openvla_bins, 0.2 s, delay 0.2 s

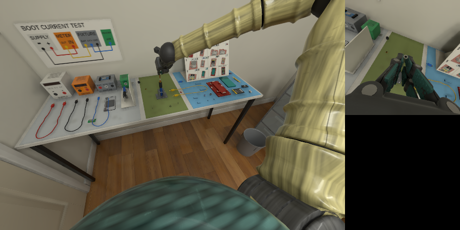R -78 -280 745, -27 -5 96, 93 -27 25, 8. Base. Camera 1371, 0 -68 -73

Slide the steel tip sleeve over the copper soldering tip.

128 130 130 128 128 128 0 128 128 128
